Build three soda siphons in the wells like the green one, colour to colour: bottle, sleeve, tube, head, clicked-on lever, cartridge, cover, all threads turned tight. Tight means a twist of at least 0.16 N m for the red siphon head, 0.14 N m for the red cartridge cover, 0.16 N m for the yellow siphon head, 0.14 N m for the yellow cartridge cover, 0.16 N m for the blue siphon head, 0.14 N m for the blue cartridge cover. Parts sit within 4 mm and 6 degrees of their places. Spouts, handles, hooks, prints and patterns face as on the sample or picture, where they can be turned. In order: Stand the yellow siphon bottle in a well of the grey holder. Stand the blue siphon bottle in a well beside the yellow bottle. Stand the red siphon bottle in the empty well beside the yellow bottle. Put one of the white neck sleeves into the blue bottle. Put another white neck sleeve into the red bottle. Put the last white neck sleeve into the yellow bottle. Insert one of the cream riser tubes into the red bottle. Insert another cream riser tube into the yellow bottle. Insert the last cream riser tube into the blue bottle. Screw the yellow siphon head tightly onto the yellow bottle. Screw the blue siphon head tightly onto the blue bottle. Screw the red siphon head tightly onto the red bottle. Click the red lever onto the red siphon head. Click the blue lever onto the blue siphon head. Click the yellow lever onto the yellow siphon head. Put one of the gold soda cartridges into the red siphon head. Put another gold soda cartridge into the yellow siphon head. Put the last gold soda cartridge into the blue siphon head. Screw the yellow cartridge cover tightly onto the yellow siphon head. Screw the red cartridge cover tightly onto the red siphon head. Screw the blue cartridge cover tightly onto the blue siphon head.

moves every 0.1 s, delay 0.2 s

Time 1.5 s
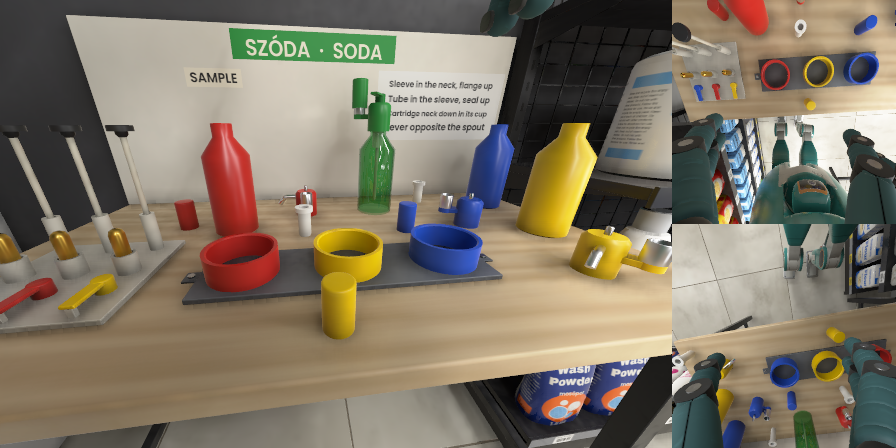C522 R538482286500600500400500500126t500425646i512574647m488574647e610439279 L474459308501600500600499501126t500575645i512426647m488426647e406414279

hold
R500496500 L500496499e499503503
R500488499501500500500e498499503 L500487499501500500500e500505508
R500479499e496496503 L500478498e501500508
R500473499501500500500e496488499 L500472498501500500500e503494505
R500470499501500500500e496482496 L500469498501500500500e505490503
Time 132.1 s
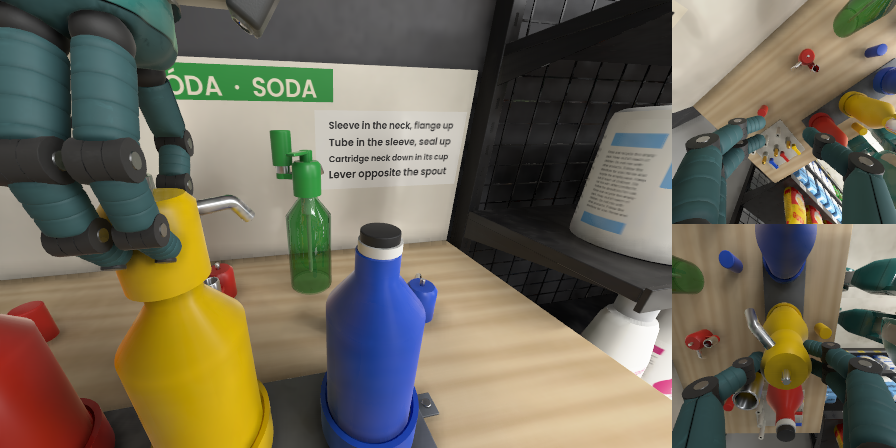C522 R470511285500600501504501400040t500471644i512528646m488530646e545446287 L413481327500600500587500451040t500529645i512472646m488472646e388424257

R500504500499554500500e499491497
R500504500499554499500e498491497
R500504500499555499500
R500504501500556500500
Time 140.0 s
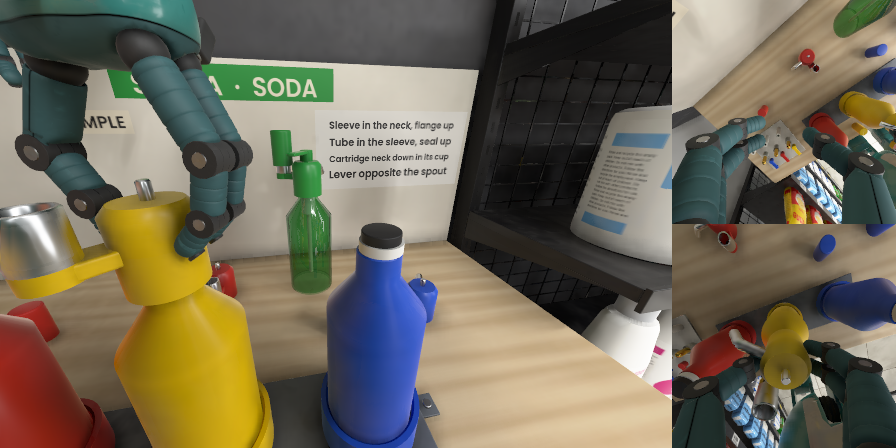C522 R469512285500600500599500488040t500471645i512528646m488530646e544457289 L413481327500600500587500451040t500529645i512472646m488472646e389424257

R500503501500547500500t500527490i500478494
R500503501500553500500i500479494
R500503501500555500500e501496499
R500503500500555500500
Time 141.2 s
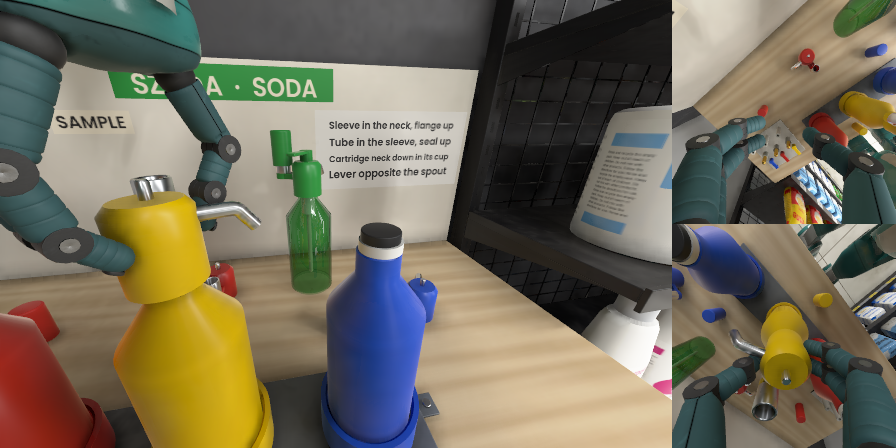C522 R470512285500600500435500424040t500471645i512528646m488530646e545452288 L413481327500600500587500451040t500529645i512472646m488472646e388424257

R500503501499555499500
R500504501499555500500e500494499
R500504500500555500500e500492499
R500504500500555500500e500493499
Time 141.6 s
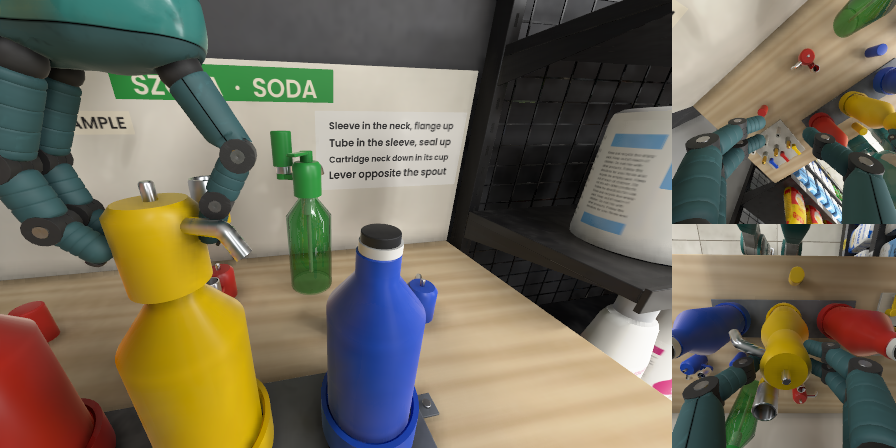C522 R470512285500600500400500495040t500471645i512528646m488530646e544449288 L413481327500600500587500451040t500529645i512472646m488472646e389424257

R500504500499555500500e500495499
R500503501499555499500e500494498
R500503501499555499500
R500504501500555500500
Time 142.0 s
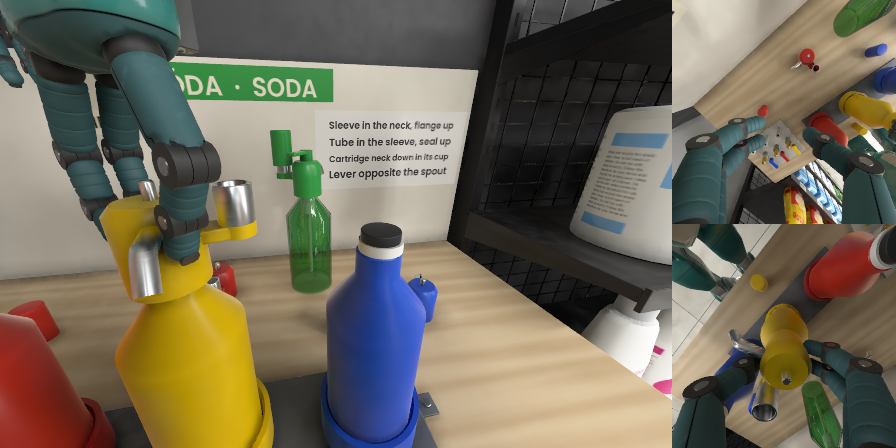C522 R470512284500600500428500569040t500471645i512528646m488530646e544446287 L413481327500600500587500451040t500529645i512472646m488472646e389424257

R500504501500555500500
R500504500500555499500e498491497
R500504501499555499500e498489497
R500503501499554500500
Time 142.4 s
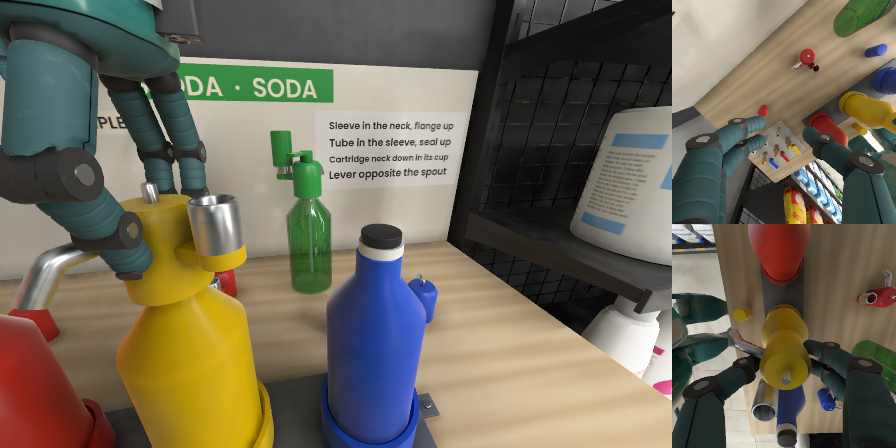C522 R469512284500600500511500599040t500471645i512528646m488530646e543443286 L413481327500600500587500451040t500529645i512472646m488472646e389424257

R501503501500550500500
R501503500500542499500
R501503500499526499500
hold
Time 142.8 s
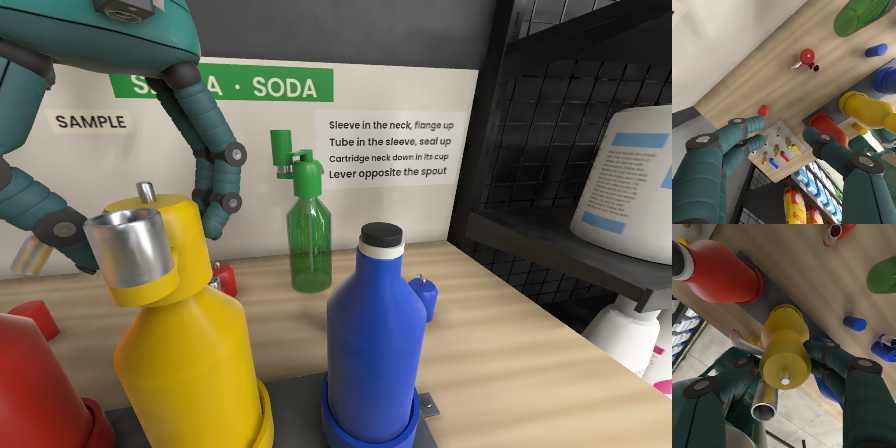C522 R469512285500600501569500573040t500471645i512528646m488529646e543438285 L413481327500600500587500451040t500529645i512472646m488472646e388424257

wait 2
R501502500t500514497i500490498m500489498
R501501500t500499500i500499500m500499500
Rt500499500i500501500m500501500
R501499500
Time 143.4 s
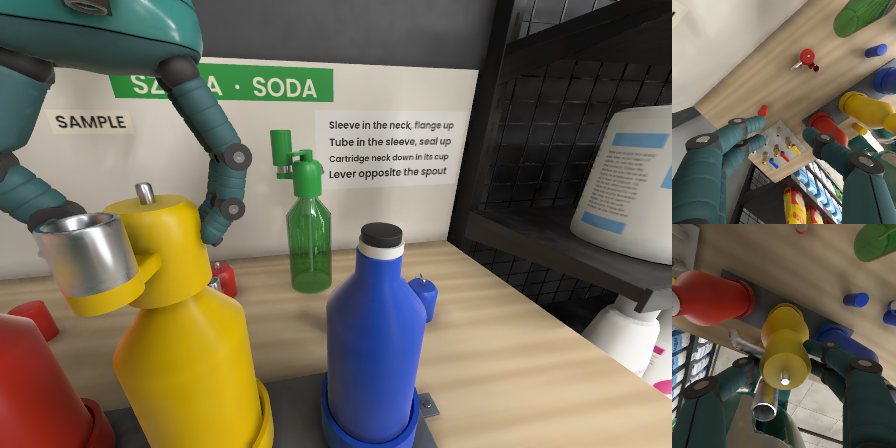C522 R469512285500600500579500561043t500469645i512528646m488530646e543438285 L413481327500600500587500451040t500529645i512472646m488472646e388424257

R501488500t500500499i500502500m500502500
R500477500501498500500t500499500i500503500m500503500
R500471500501490500500t500492500i500510500m500509500
R500474500500479500500t500491500i500509500m500507500e502490496
R500484500500465500500t500494500i500506500e502498499
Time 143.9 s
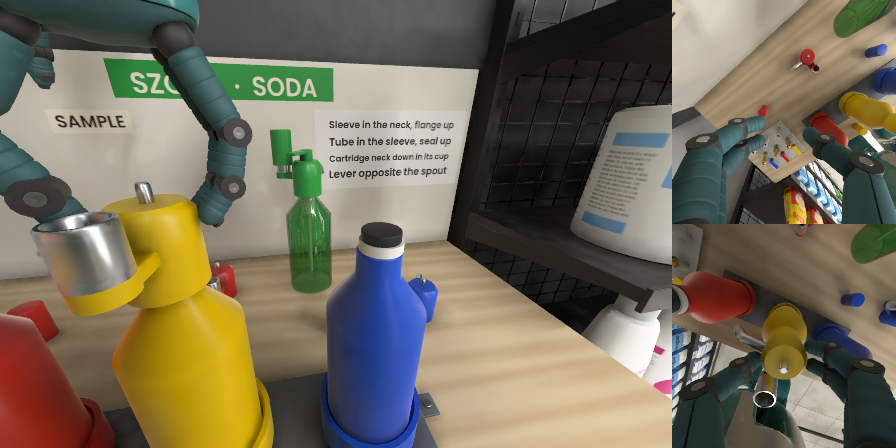C522 R469506285500600501577499563048t500467645i512531646m488532646e544434284 L413480327500600500587500451040t500529645i512472646m488472646e388424257

R500494500500454500500e501505502
R500500500500449500500
R499500500500447501500
R500500500500448501500
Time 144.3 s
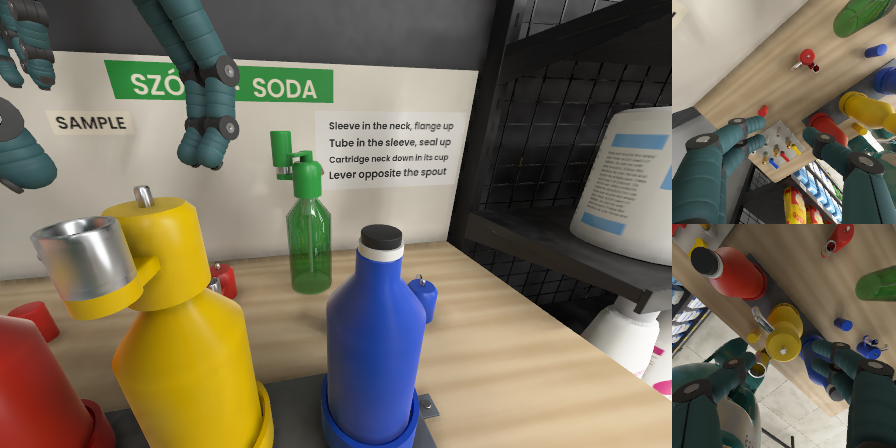C522 R469500285500600500523500597061t500460645i512538646m488538646e544436284 L413481327500600500587500451040t500529645i512472646m488472646e389424257

R500501500500448500500e500509503
R500500501501447500500
R500500501501447500500
R500500500500447500500
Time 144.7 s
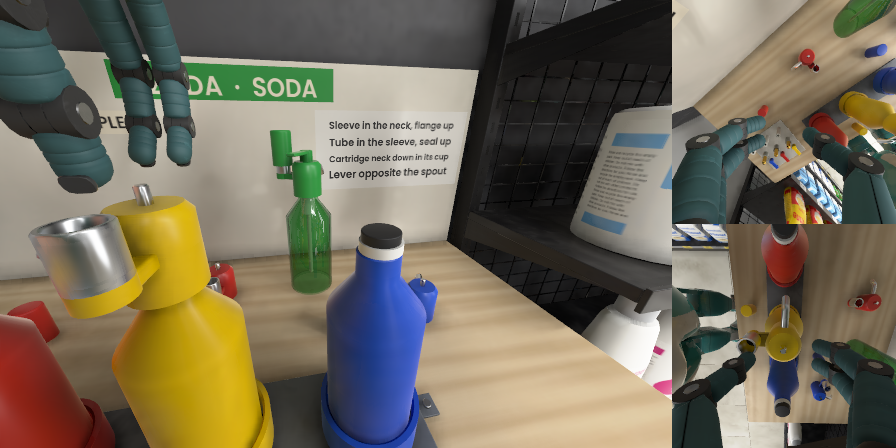C522 R469500285500600500448500586061t500460645i512538646m488538646e544440286 L413481327500600500587500451040t500529645i512472646m488472646e388424257

R500500500500448500500e500507502
R500500500501448501500
R500500500501447501500
R500500500500447500500e499507501
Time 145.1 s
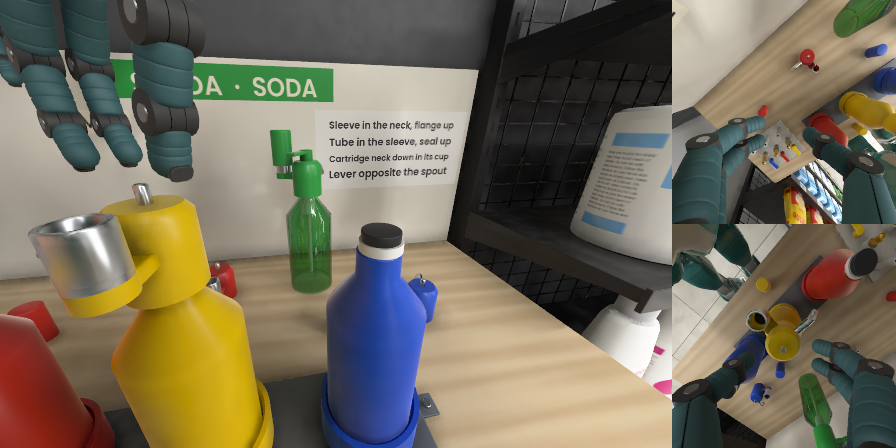C522 R469500285500600500406500534061t500460645i512538646m488538646e544444287 L413481327500600500587500451040t500529645i512472646m488472646e388424257

R500500500500448500500
R500500500500448500500
R501501500501448500500
R500500501501448501500e500504501
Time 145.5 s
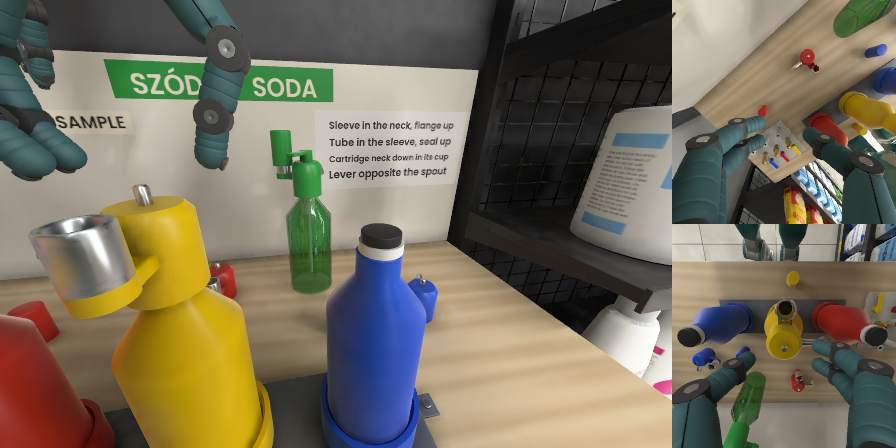C522 R469500285500600500409500459061t500460645i512538646m488538646e544448287 L413481327500600500587500451040t500529645i512472646m488472646e389424257

R500500500500447500500
R500500500500447500500
R500501500501448500500
R500500500501448501500e500504501
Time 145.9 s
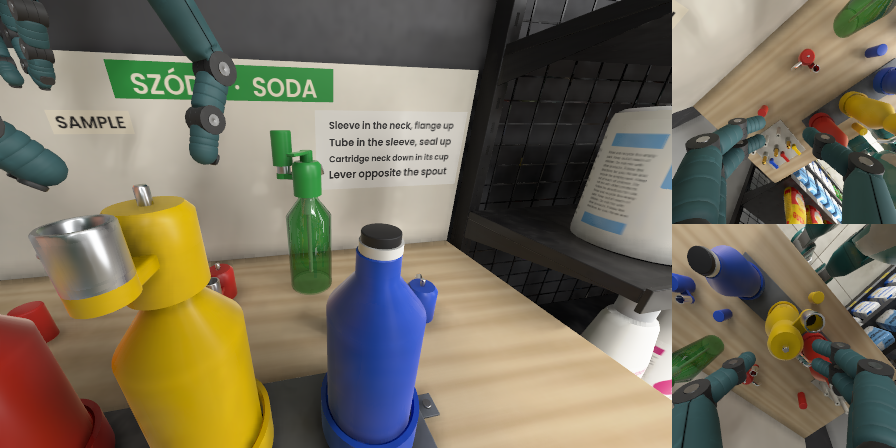C522 R469500285500600500464500407061t500460645i512538646m488538646e544451288 L413481327500600500587500451040t500529645i512472646m488472646e389424257

R500500500500447500500
R500500500500448500500
R500501500501448500500
R500500500501449501500e500502500
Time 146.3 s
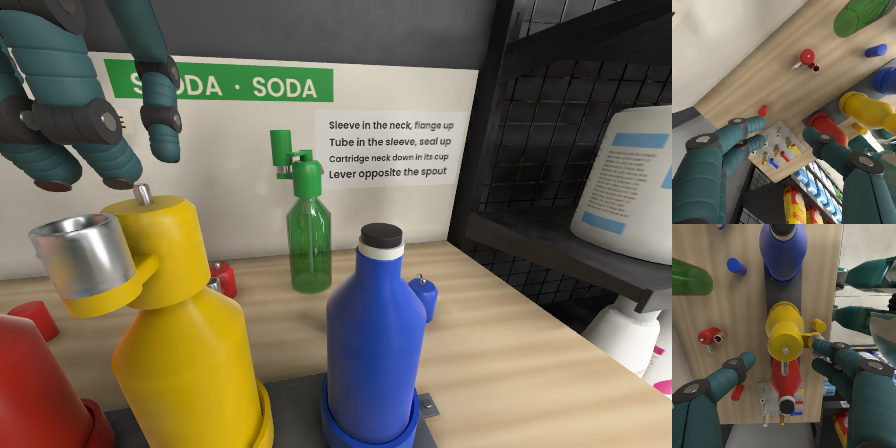C522 R469500285500600500548500412061t500460645i512538646m488538646e543453288 L413481327500600500587500451040t500529645i512472646m488472646e388424257

R500500500500453501500
R500500500500469500500
R500501500500485500500
R500500500500495500500
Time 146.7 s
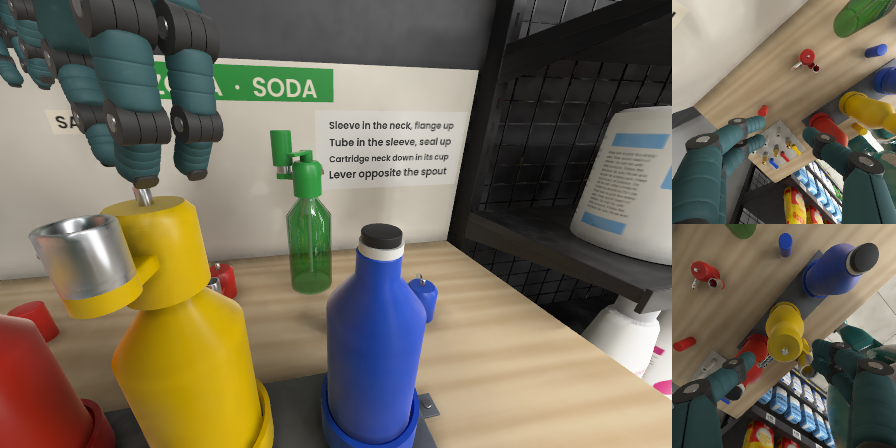C522 R469500285500600500589500455061t500460645i512538646m488538646e543454288 L413481327500600500587500451040t500529645i512472646m488472646e389424257

hold
hold
R499507500
R499515500500501500500
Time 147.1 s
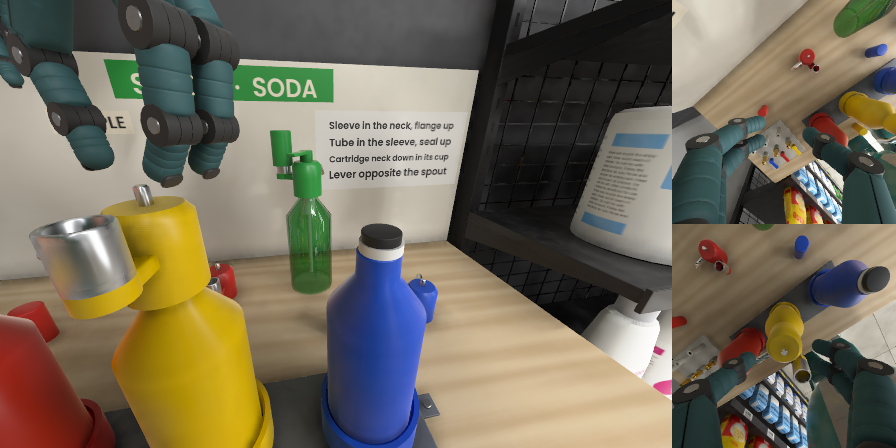C522 R469500285500600500593500462061t500460645i512538646m488538646e543454288 L413481327500600500587500451040t500529645i512472646m488472646e389424257

R499521500
R500524500t500504500i500496500m500496500
R500521500t500512500i500488500m500488500
R500516500t500512500
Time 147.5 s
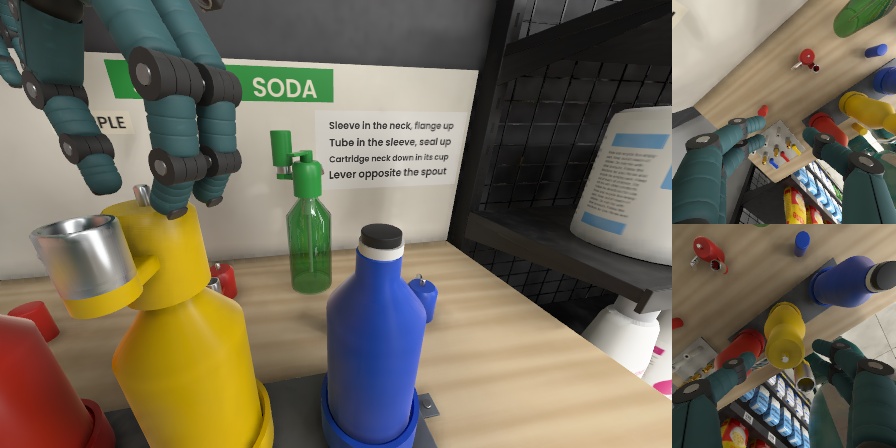C522 R469507285500600500592500462061t500460645i512538646m488538646e543459289 L413481327500600500587500451040t500529645i512472646m488472646e389424257

R500509500t500509499i500493499m500493499
R500503500t500519494i500486496m500485496
Rt500532487i500477492m500475492
Rt500534485i500475491m500473491
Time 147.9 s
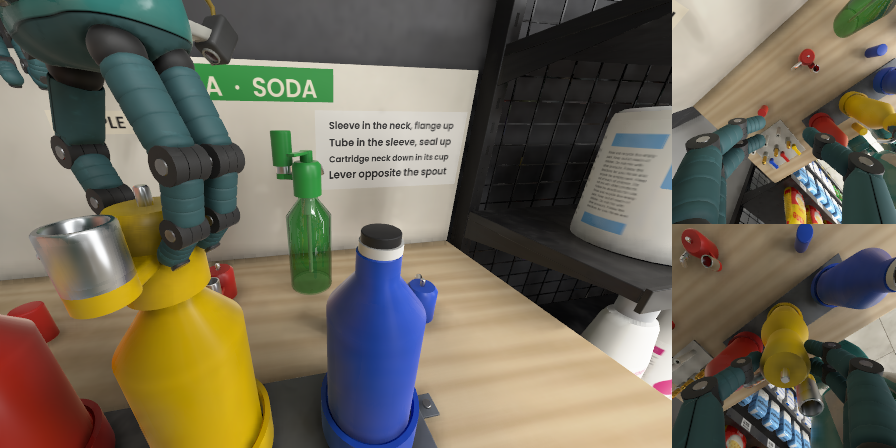C522 R469512285500600500592500462043t500469645i512529646m488531646e543462289 L413481327500600500587500451040t500529645i512472646m488472646e389424257

Rt500535485i500473492m500471491
R500501500500503500500t500533486
R500502500500518500500i500474492
R500504500500535500500m500472492
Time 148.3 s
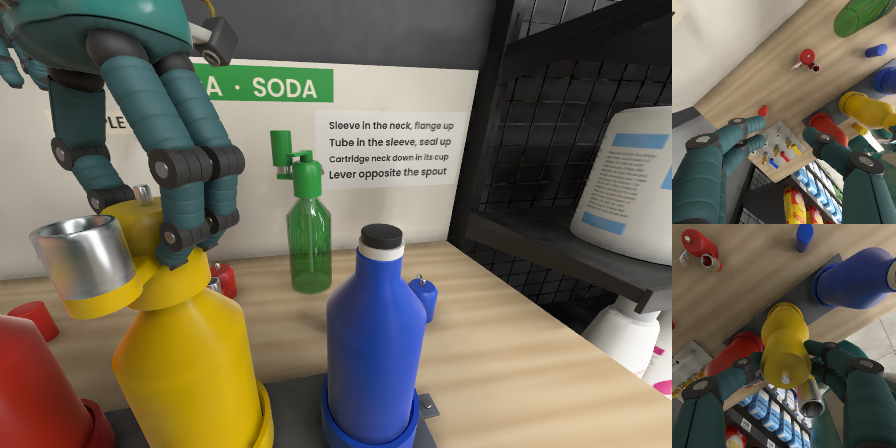C522 R469512285500600500592500461040t500471644i512528646m488530646e543462289 L413481327500600500587500451040t500529645i512472646m488472646e389424257

R500504501500546500500t500532487i500475492m500473492e501498500
R500504501500551500500e501497500
R500504501500553500500t500531488e501499500
R500504501499553500500i500476493e501501501
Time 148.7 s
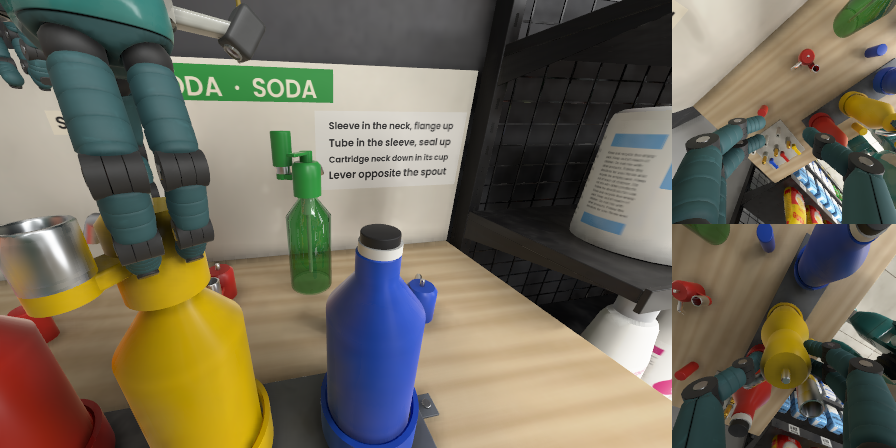C522 R469512285500600500553500415040t500471644i512528646m488530646e544461289 L413481327500600500587500451040t500529645i512472646m488472646e389424257

R500504501499553500500m500474492
R500504501500554499500
R500504500500554499500
R500505500499554499500
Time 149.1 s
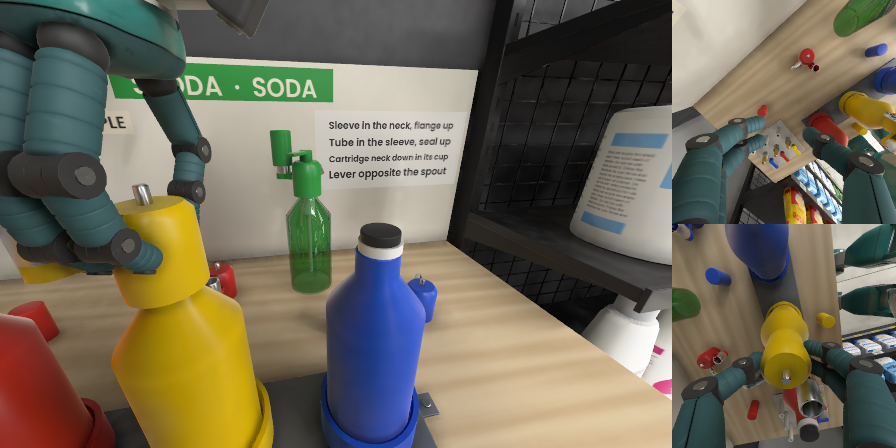C522 R469512285500600500469500405040t500471644i512528646m488530646e544460289 L413481327500600500587500451040t500529645i512472646m488472646e388424257

R500505501499553500500
R500505501500553500500e501498500
R500506501500554499500
R500507500499554499500
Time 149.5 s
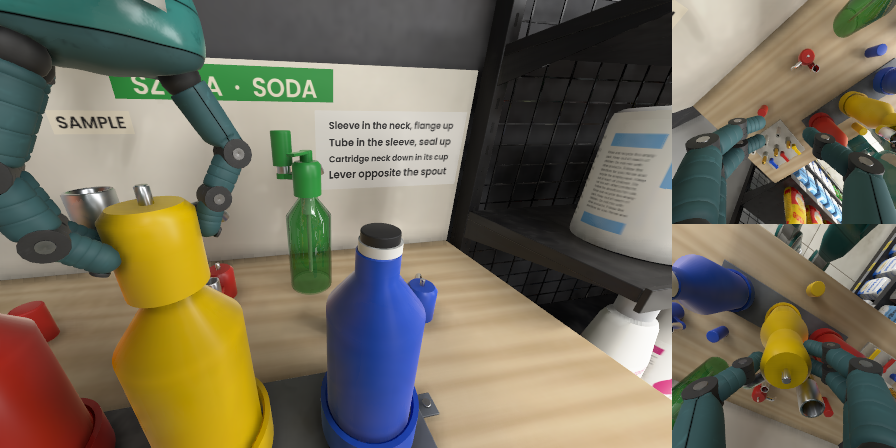C522 R469512285500600501416500445040t500471644i512528646m488530646e544460289 L413481327500600500587500451040t500529645i512472646m488472646e388424257

R500508501499553500500
R501509501499553500500
R501510501499554500500
R500510502499554499500e500501500
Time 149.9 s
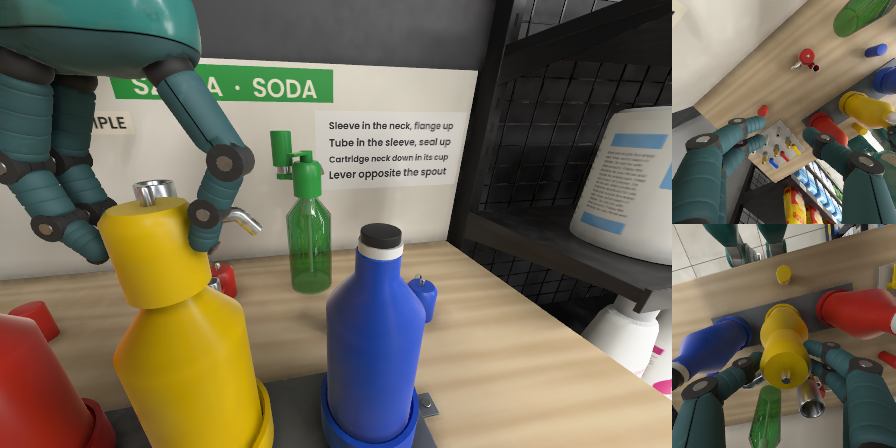C522 R469513284500600500404499529040t500471644i512528646m488530646e544459289 L413481327500600500587500451040t500529645i512472646m488472646e388424257

R500510503499554499500
R501510502500553499500
R501510502500553499500
R501510503499553499500
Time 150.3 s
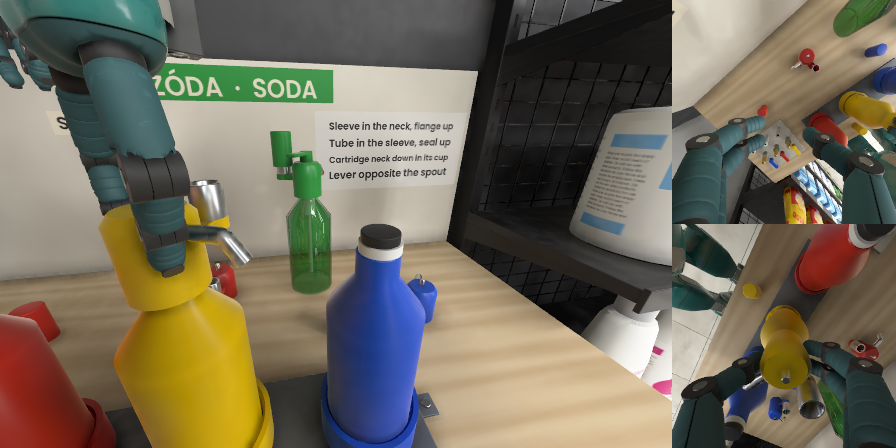C522 R469513284499600500444499583040t500471644i512528646m488529645e544458289 L413481327500600500587500451040t500529645i512472646m488472646e389424257

R501510502499549499500
R501510501499541499500e501500500
R501510501499525499500
R501510501499511499500
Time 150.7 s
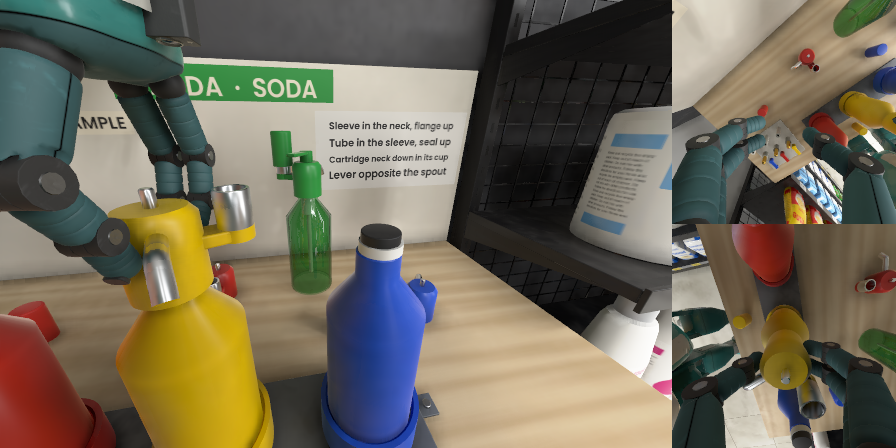C522 R469513284500600501508499600040t500471644i512528646m488530645e544457289 L413481327500600500587500451040t500529645i512472646m488472646e388424257

hold
hold
R502506500t500524492i500482495m500480495
R502502500t500508498i500494499m500493499
R502502500t500499500i500501500m500501500
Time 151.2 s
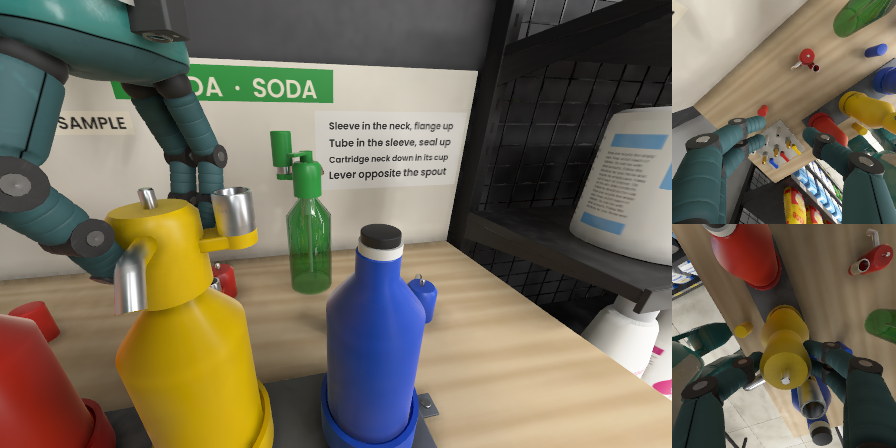C522 R469513284500600501516499599041t500471644i512528646m488530646e544457289 L413481327500600500587500451040t500529645i512472646m488472646e389424257

R501502500t500498500i500502500m500502500
Rt500497500i500503500m500503500
Rt500497500i500503500m500504500
Rt500493501i500507501m500506501
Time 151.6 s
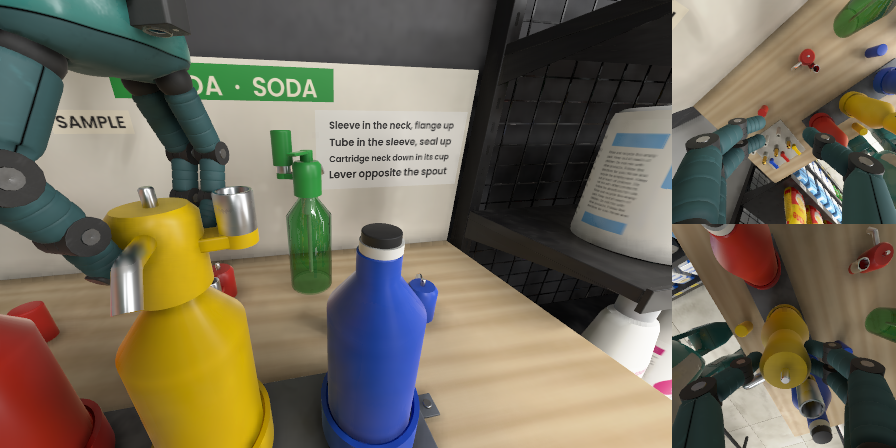C522 R469513284500600500517500599045t500468644i512530646m488532646e544457289 L413481327500600500587500451040t500529645i512472646m488472646e389424257

Ri500507501
R500493500i500505501
R500484500i500502500m500501500
R500475500
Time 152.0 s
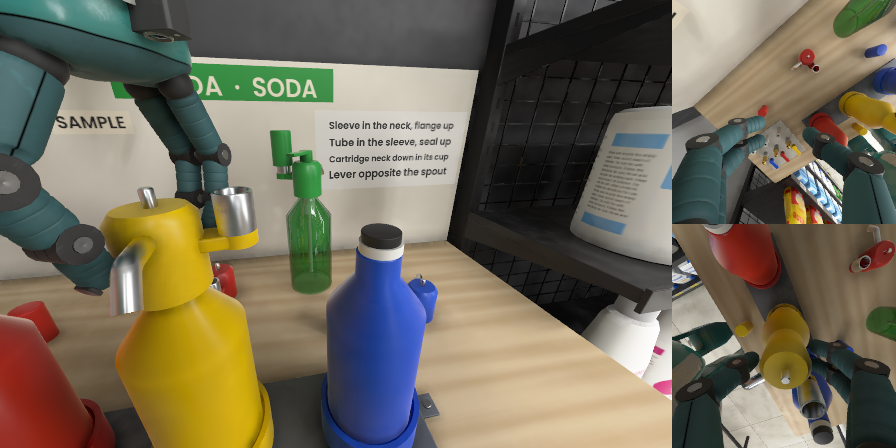C522 R469513284500600500518500598058t500462645i512537647m488537647e544456289 L413481327500600500587500451040t500529645i512472646m488472646e389424257

R500469500
R504468503500501500500
R509471506500503500500t500498500i500501500m500502500
R518480514500507500500i500502500
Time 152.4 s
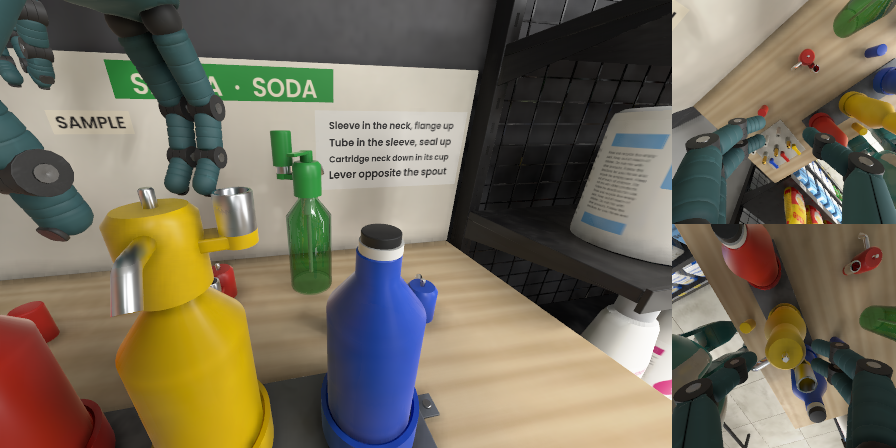C522 R469501284500600500518500598059t500461645i512538647m488538647e544450288 L413481327500600500587500451040t500529645i512472646m488472646e389424257

R529488522500511500500t500498500
R538499528500515500500
R544507532500517500500
R546513534500518500500
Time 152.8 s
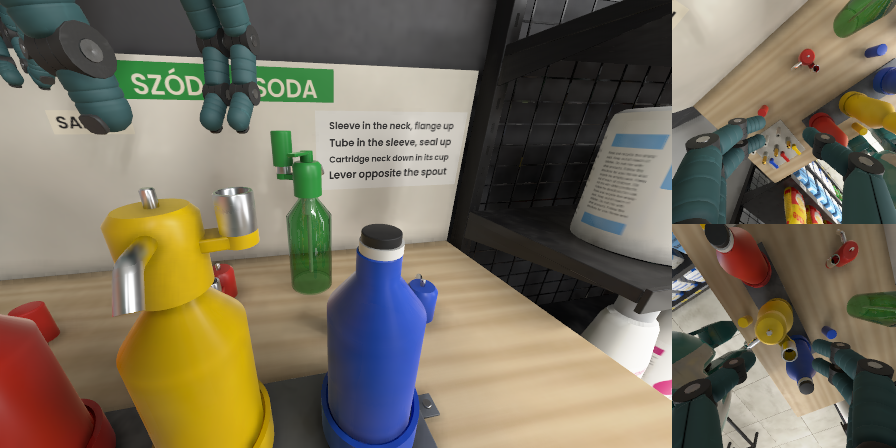C522 R481494293500600500533500594063t500459645i512539647m488539646e555447288 L413481327500600500587500451040t500529645i512472646m488472646e389424257

R546516535500518500500e540508497
R544518533500517500500e537508496
R543520533500517500500e533510495
R543525532499517499500
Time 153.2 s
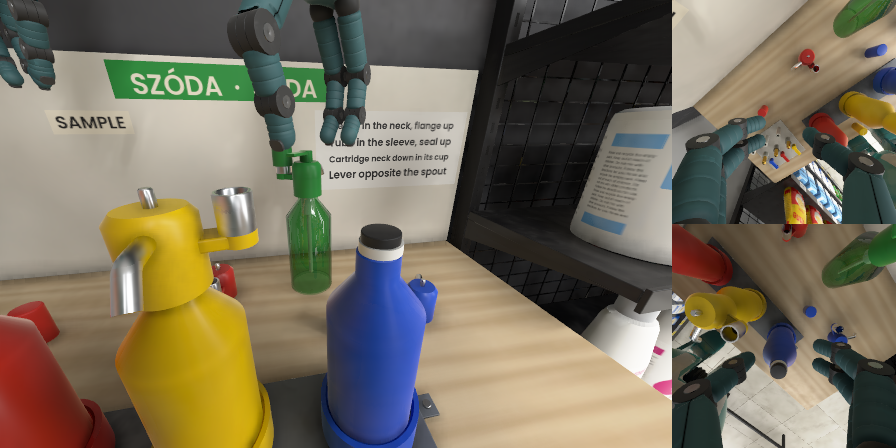C522 R498499306500600500554500584063t500459645i512540647m488539646e573451287 L413481327500600500587500451040t500529645i512472646m488472646e389424257

R541525531500516500500
R539532529500515500500
R537537528500515500500
R532542525501513500500
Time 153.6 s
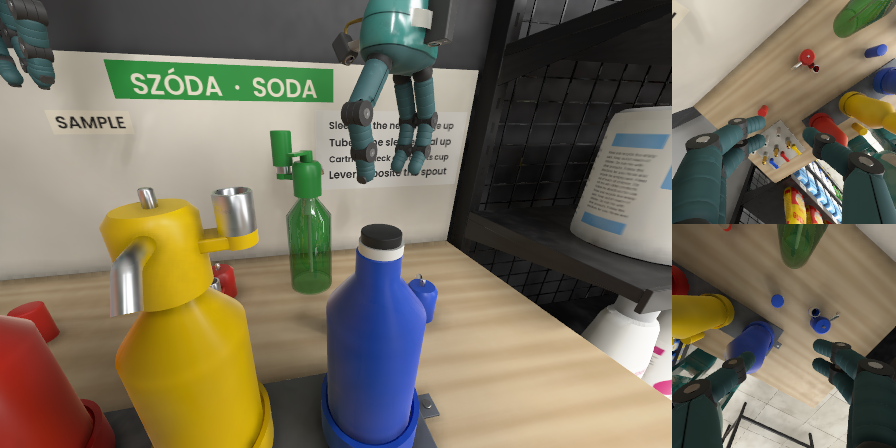C522 R519512321500600500575500566063t500459645i512540647m488539646e584458285 L413481327500600500587500451040t500529645i512472646m488472646e389424257

R527545522501511500500
R521550517500508500500e506522498
R515551512500506500500
R509544507
